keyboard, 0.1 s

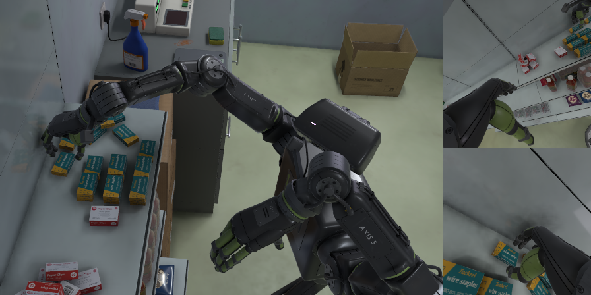R -308 1015 940, -8 100 1, -98 -8 16, 47, tips 15 16 124, 24 77 125, 6 78 126, -10 40 66, -21 39 60. L 111 832 559, 0 100 0, 98 0 22, 96, tips 15 12 123, 21 -106 124, 4 -106 125, -13 -107 122, -28 -104 102. Base. Camera 2302, 5 72 70, 100 -8 0

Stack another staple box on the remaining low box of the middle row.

R> a1 f8 s1 x10
